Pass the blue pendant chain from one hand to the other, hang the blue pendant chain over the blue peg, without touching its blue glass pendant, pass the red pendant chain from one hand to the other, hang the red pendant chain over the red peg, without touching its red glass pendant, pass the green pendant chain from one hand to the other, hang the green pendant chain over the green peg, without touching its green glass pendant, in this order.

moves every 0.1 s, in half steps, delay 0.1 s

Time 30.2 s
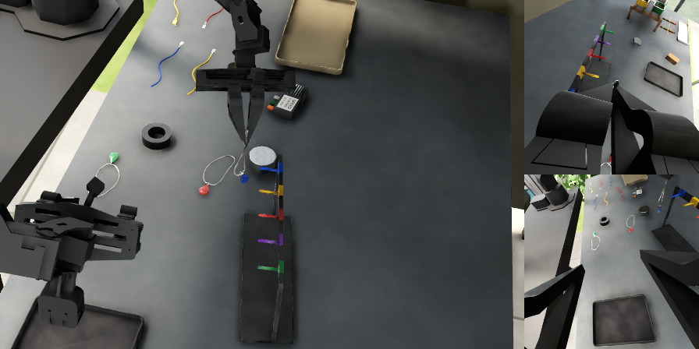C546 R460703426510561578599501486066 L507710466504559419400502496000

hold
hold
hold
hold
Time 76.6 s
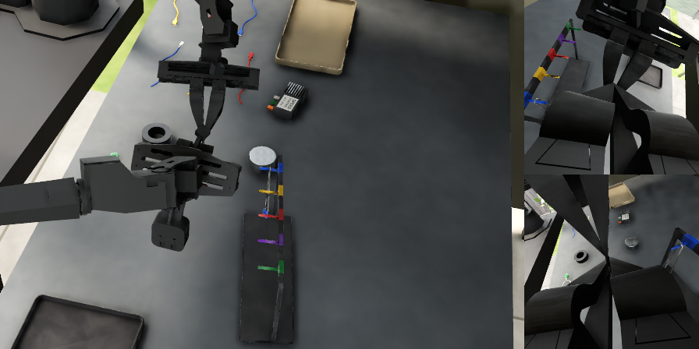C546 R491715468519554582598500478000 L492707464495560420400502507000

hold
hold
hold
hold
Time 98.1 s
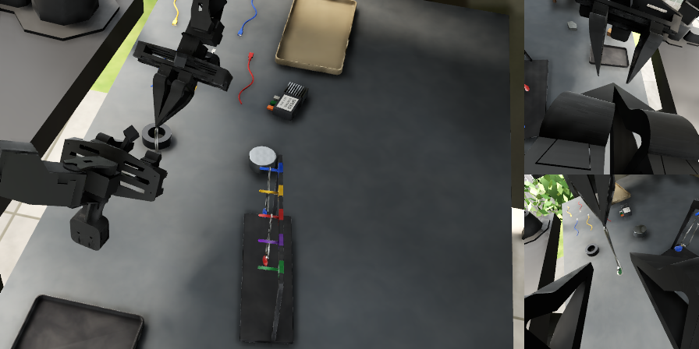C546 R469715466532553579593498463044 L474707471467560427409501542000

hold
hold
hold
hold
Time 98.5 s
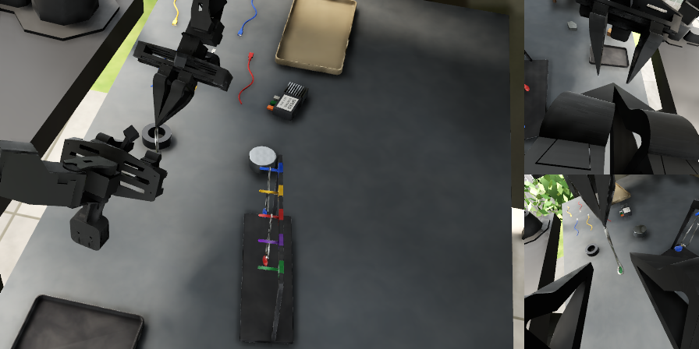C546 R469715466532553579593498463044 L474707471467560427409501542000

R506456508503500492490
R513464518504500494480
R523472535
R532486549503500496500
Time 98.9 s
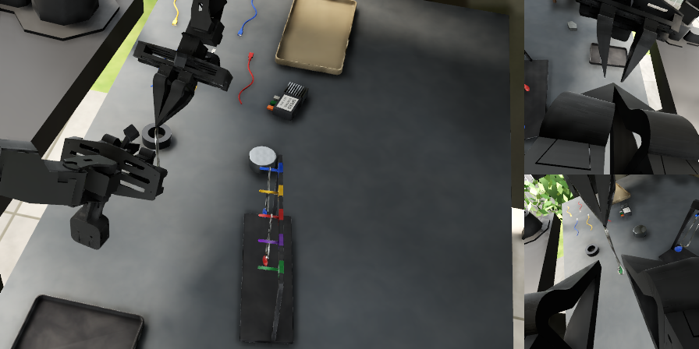C546 R470714466532553578593498463024 L474707471467560427409501542000

R533498551
R529494546
R520488533
hold
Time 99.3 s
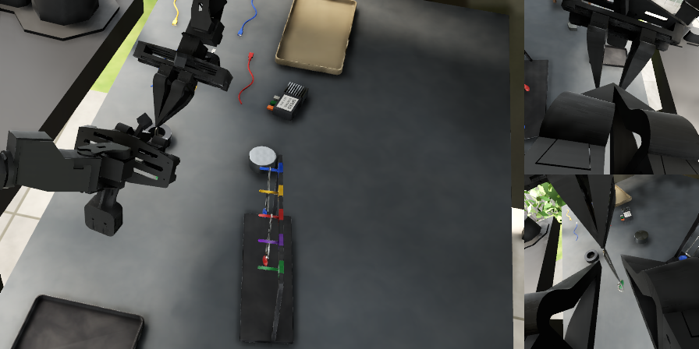C546 R474715473532553579593498463024 L474707471467560427409501542000

hold
hold
hold
hold
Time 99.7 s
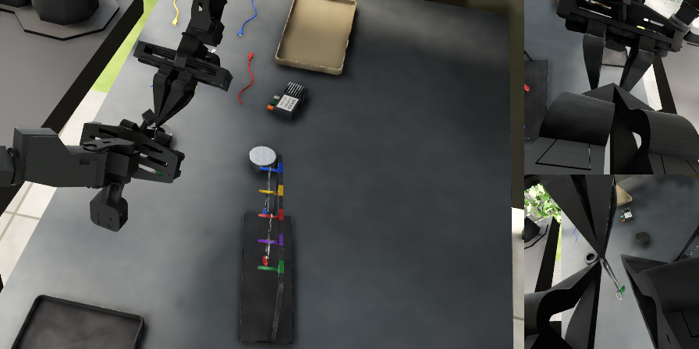C546 R475715475532553579593498464024 L474707471467560427409501542000

R506480504503502496476
hold
hold
hold
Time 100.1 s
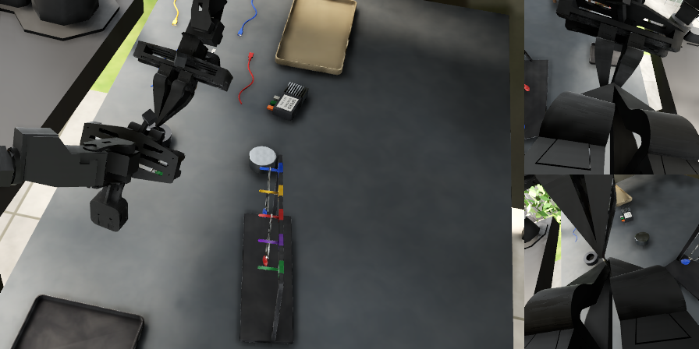C546 R475715475532553579593498463000 L474707471467560427409501542000

R504480505
hold
hold
hold
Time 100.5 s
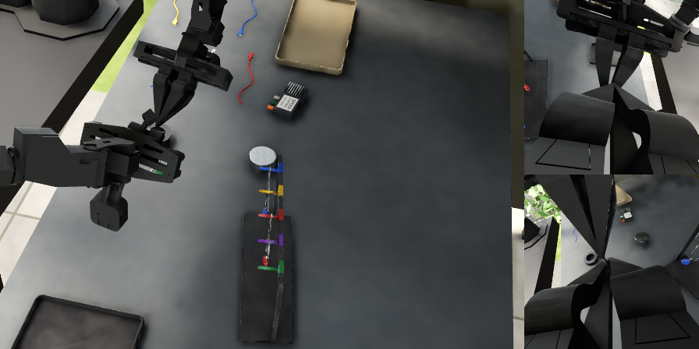C546 R475715475532553579593498463000 L474707471467560427409501542000

hold
hold
hold
hold
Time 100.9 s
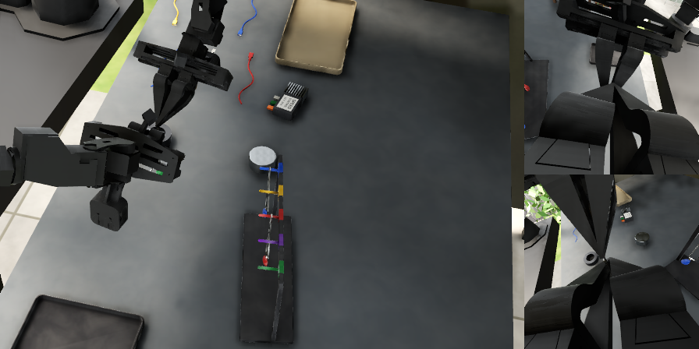C546 R475715475532553579593498463000 L474707471467560427409501542000

hold
hold
hold
hold
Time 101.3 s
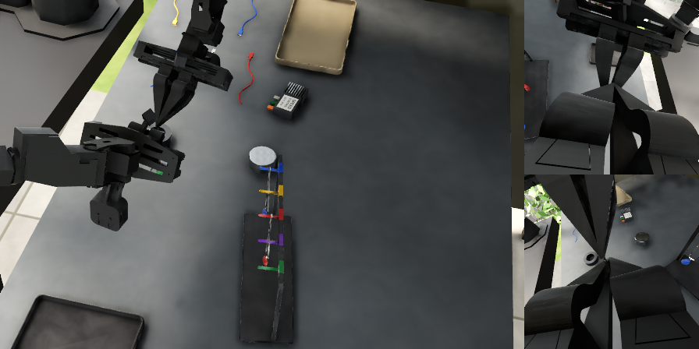C546 R475715475532553579593498463000 L474707471467560427409501542000

hold
hold
hold
hold
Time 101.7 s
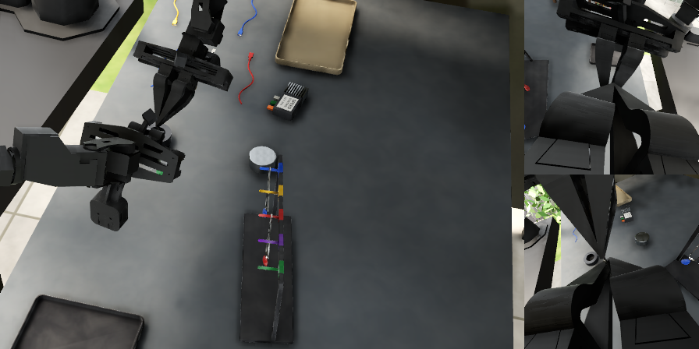C546 R475715475532553579593498463000 L474707471467560427409501542000

hold
hold
hold
hold
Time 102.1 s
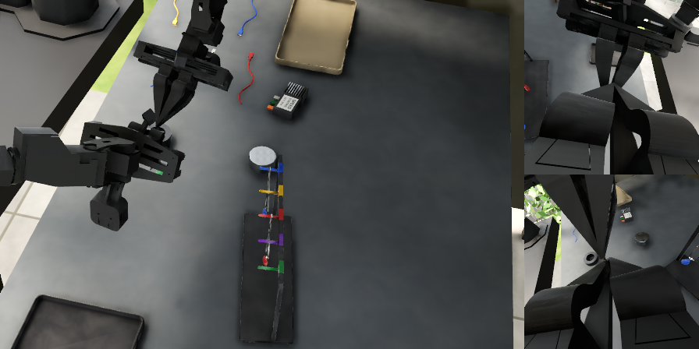C546 R475715475532553579593498463000 L474707471467560427409501542000

hold
hold
L499472498495500498500
hold
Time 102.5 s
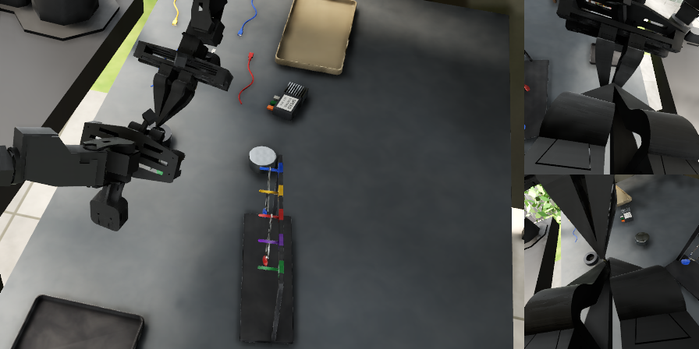C546 R475715475532553579593498463000 L474707471467560427409501542000

hold
hold
hold
hold
hold
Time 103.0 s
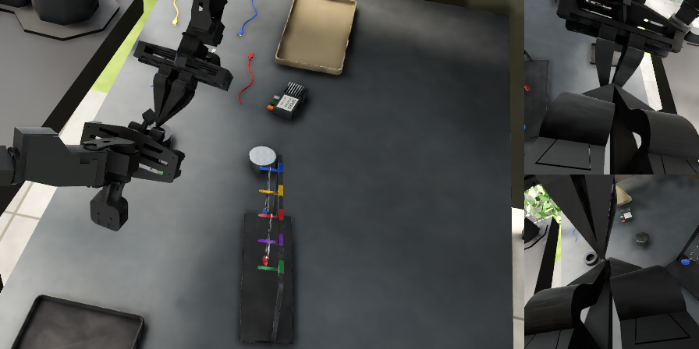C546 R475715475532553579593498463000 L474707471467560427409501542000

hold
L499472498495500498520
hold
hold
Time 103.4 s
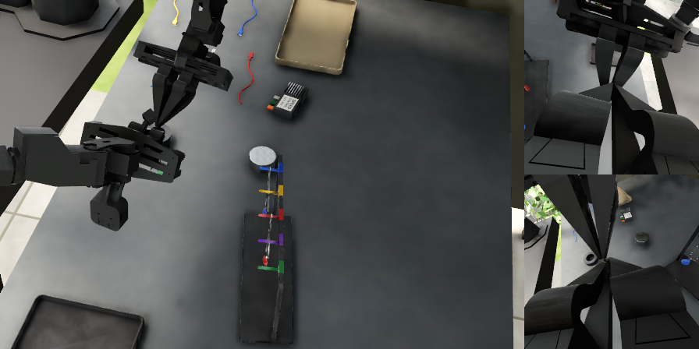C546 R475715475532553579593498463000 L474707471467560427409501542015

hold
hold
hold
hold
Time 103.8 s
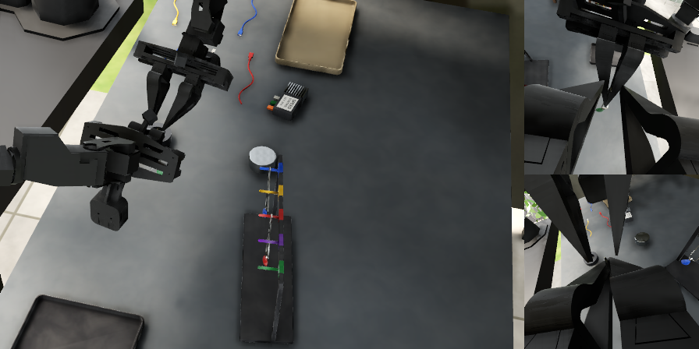C546 R475715475532553579593498463000 L474707471467560427409501542020

L499470503
L498464505495500498504
R504482500 L501456515494500496500
R505480497 L502446528491500495521
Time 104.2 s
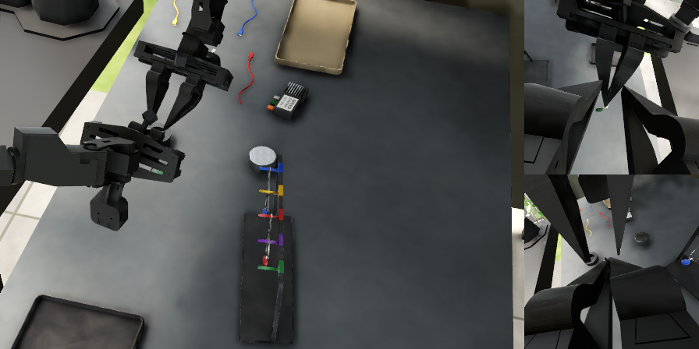C546 R475715475532553579593498463000 L474707471467560427409501542024

R511480490 L510438544
R517480479 L518428560490500494522
R526478466503502496500 L528428577
R535476452503504496500 L536432594
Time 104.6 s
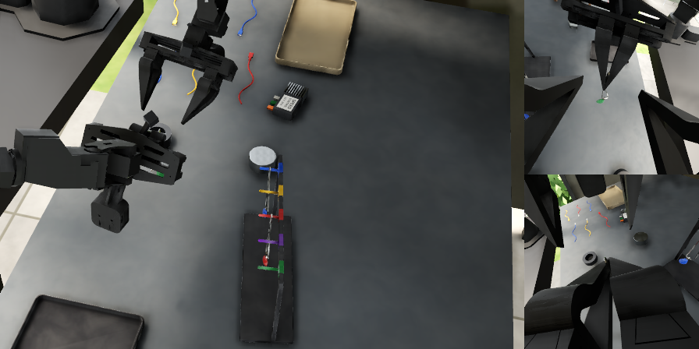C546 R476715473532553578593498463000 L476706477467560427409501542066

R544474439505506496500 L539436601
R553474426505508496500 L540438603
R559476414503508496500 L533444593
R563474408503510496500 L525448581
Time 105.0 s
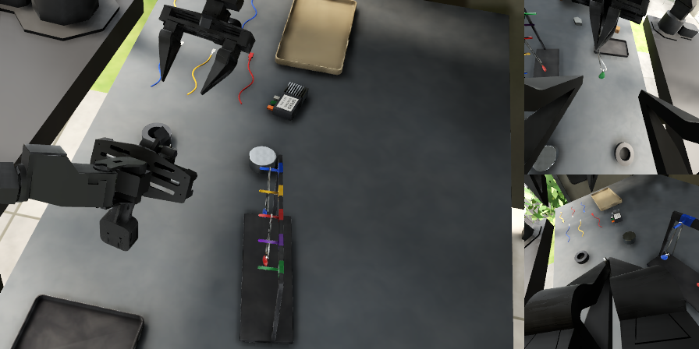C546 R481714464535552578592498460000 L483703492467559427409501542066

R564474406503510496500 L516454561495500494500
R564474406503510496500 L509456542
R564476406503510496500
R564476406503510496500 L498460514
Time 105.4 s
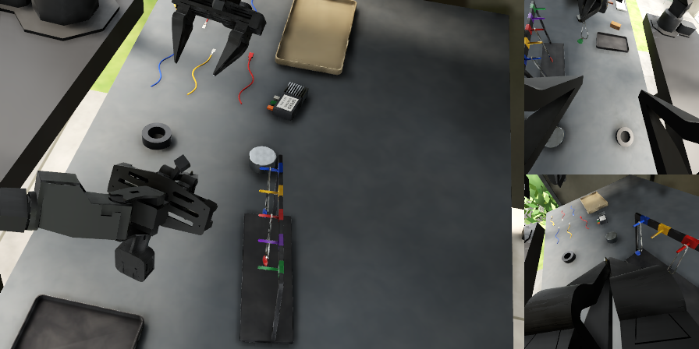C546 R490713450539552576590498456000 L487702500467559427409501542066

R564476406503510496500
R564476406503510496500
R561476409503508496500
R555478416503508496500
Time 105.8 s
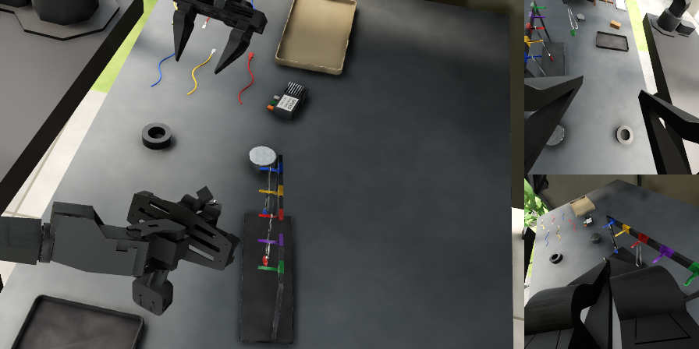C546 R499712436542551574587499451000 L487702501466559427409500542066

R546480429503506496500
R538480444503506496500
R528480460
R521480474
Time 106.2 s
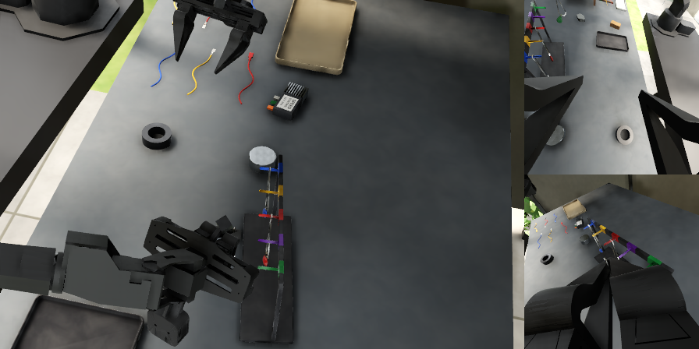C546 R506712425545551573585499448000 L487702501466559427409500542066

hold
R508480494
hold
R504478498
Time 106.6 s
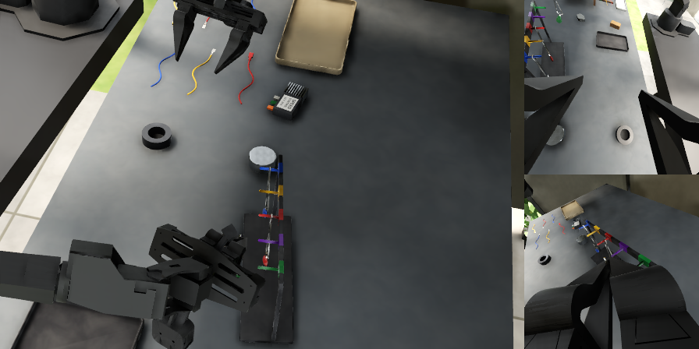C546 R508712423545551573585500448000 L487702501466559427409500542066

hold
hold
hold
hold
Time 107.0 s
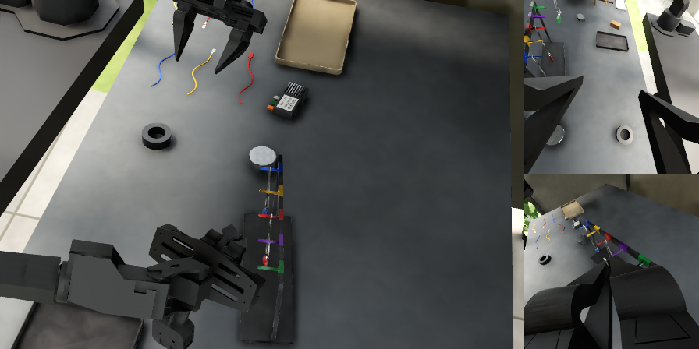C546 R508712422545551573585500448000 L487702501466559427409500542066

hold
hold
hold
hold
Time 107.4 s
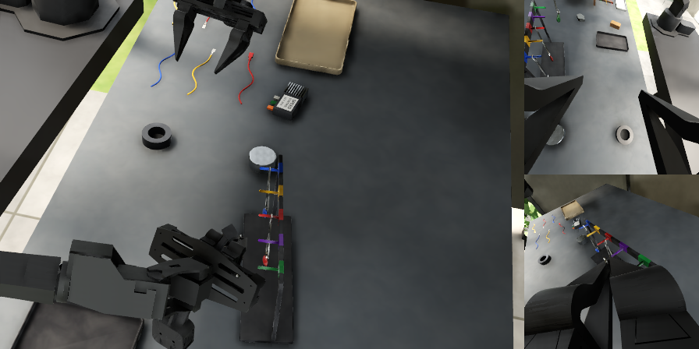C546 R508712422545551573585500448000 L487702501466559427409500542066

hold
hold
hold
hold
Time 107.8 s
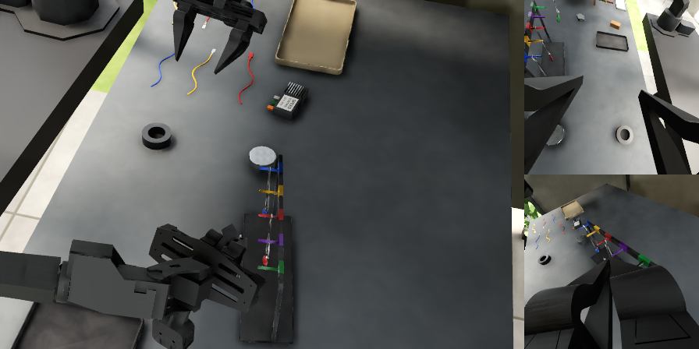C546 R508712422545551573585500448000 L487702501466559427409500542066

hold
hold
R505478502
R505478506
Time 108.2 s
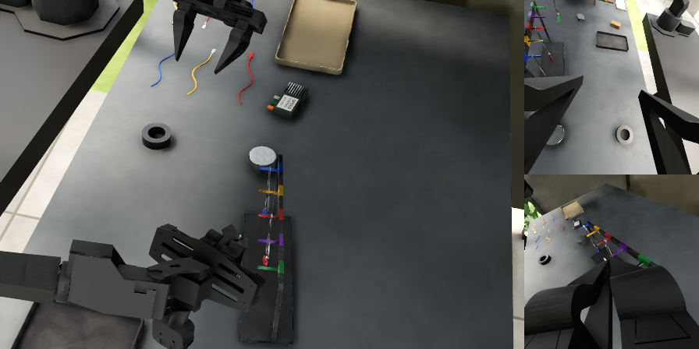C546 R508712422545551573585500448000 L487702501466559427409500542066

R510478511
R513478518
R518478520
R523478520
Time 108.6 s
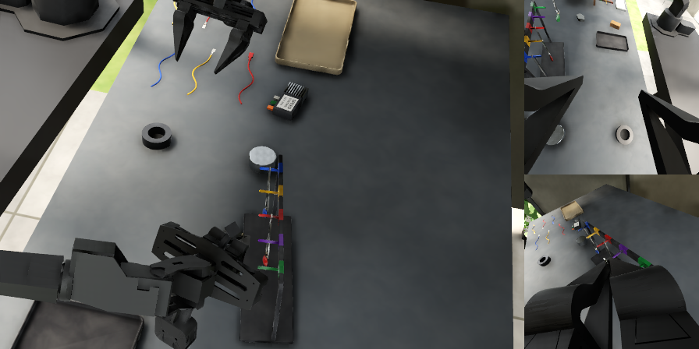C546 R509712424546551573585500447000 L487702501466559427409500542066

R526478517
R528480513
R530480508
R529482501500500496500
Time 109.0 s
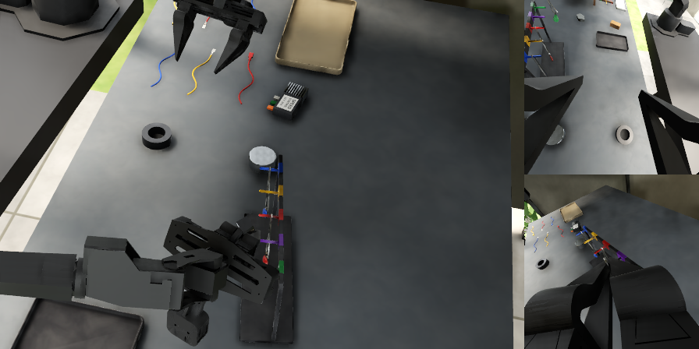C546 R513712426546551573585500447000 L487702501466559427409500542066

R528486498
R526492494500502496500
R523500492502502495500
R520506491
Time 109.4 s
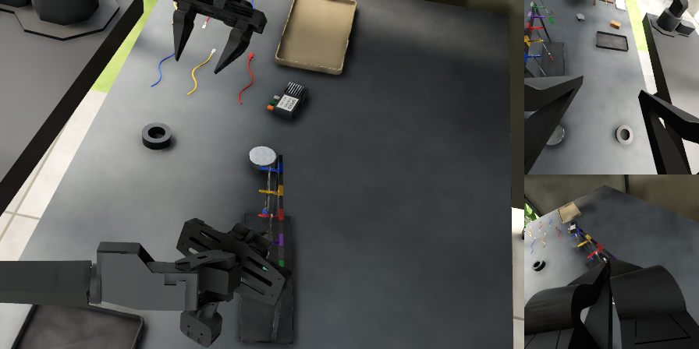C546 R517713426546551573585499447000 L487702501466559427409500542066

R515514490
R509518491
R506516493503500496500
R499518494502500499500
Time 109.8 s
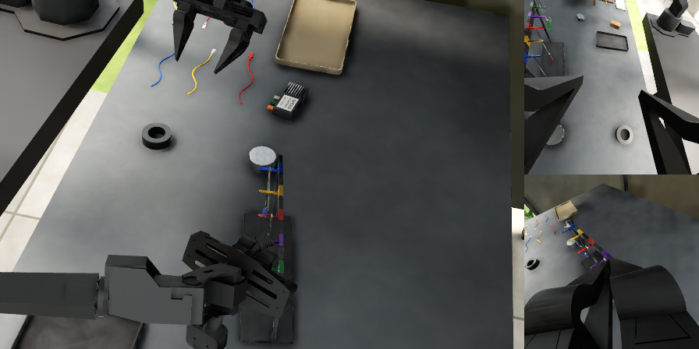C546 R518718424546550573585499447000 L487702501466559427409500542066

R500512496
R501502497
hold
hold
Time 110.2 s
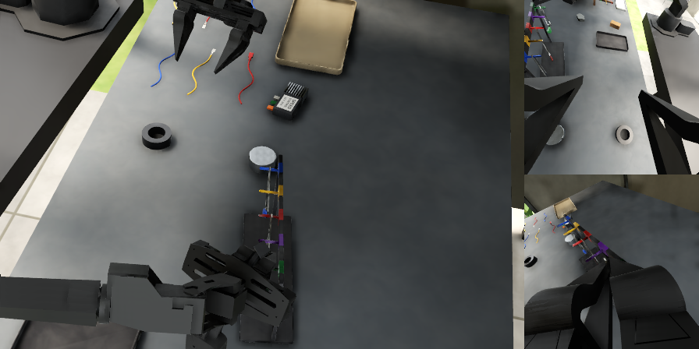C546 R518721424545551573585500447000 L487702501466559427409500542066

hold
hold
hold
hold
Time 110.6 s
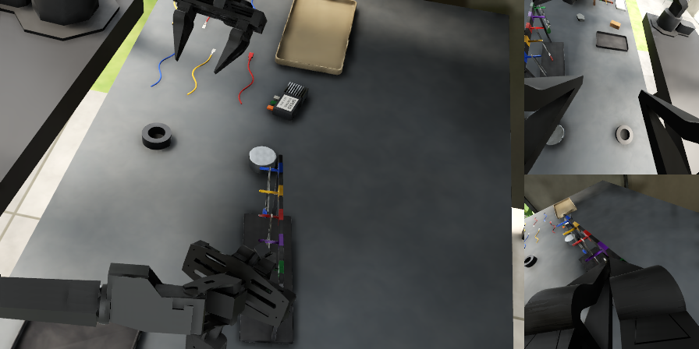C546 R518722424545551573585500447000 L487702501466559427409500542066

hold
hold
R503460501501500493500
hold
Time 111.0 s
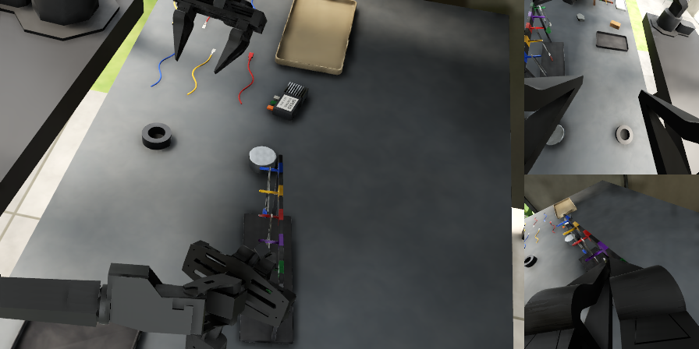C546 R518722424545551573585500447000 L487702501466559427409500542066

hold
hold
R503460501501500493510
hold
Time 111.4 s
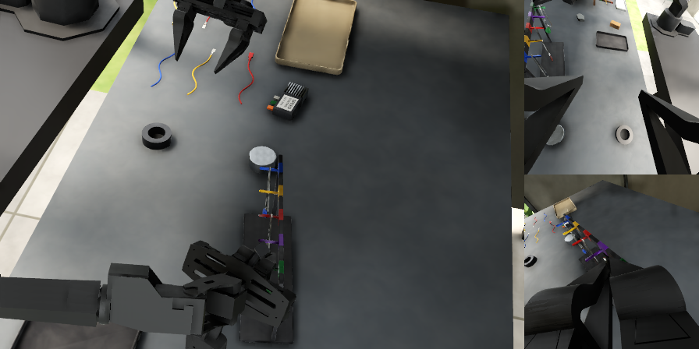C546 R518722424545551573585500447002 L487702501466559427409500542066

R503460501501500493503
hold
hold
hold
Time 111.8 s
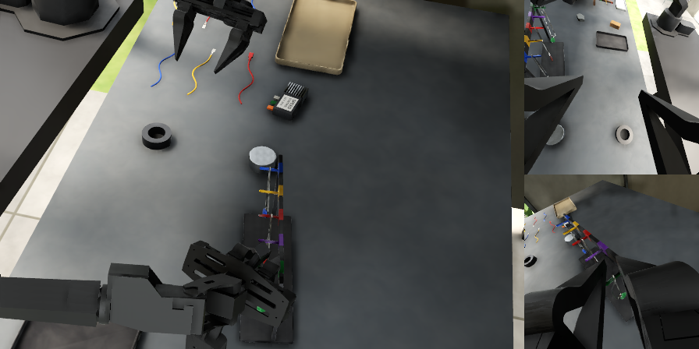C546 R518722424545551573585500447012 L487702501466559427409500542066

hold
R503466501
R503470501502502495506
R504454498501502493500
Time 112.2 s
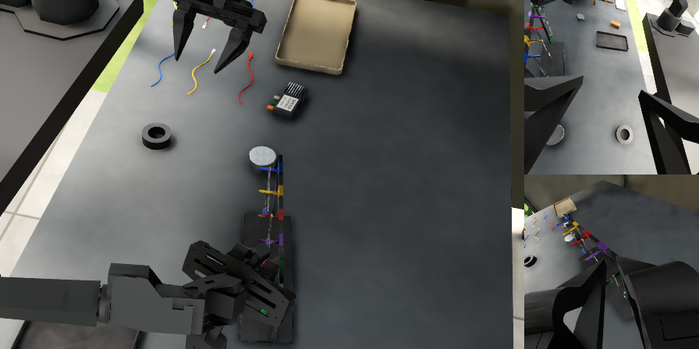C546 R518722424545551573585500447012 L487701501466559427409500542066

R501428497502502490520
R487404491
R466382481502500486519
R437374466502500486500
